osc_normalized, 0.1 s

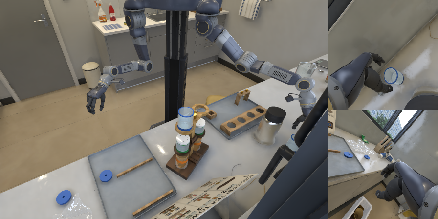R 543 -278 164, 41 -5 -91, 90 -11 42, 50, tips 15 14 124, 24 80 125, 6 79 125, -10 40 66, -21 39 60. L 391 762 143, 0 0 -100, -82 -58 0, 78, tips 15 -1 125, 24 -93 126, 7 -93 125, -10 -40 66, -22 -39 59. Base. Camera 1155 310 800, -73 -24 -64, -30 95 -1

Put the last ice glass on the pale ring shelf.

[0.000, 0.000, 0.000, 0.000, 0.000, 0.000, -0.05, 0.000, 0.000, 0.000, 0.000, 0.000, 0.000, 0.000, 0.000, 0.000, 0.000, 0.000, 0.000, 0.000, 0.000, 0.000, -0.002, 0.000, 0.003, 0.000, 0.000, 0.000, -0.62, 0.000, 0.000, 0.000, 0.000, 0.000, 0.000, 0.000, 0.000, 0.000, 0.000, 0.000, 0.000, 0.000, 0.000, 0.000, 0.000, 0.000, 0.000]
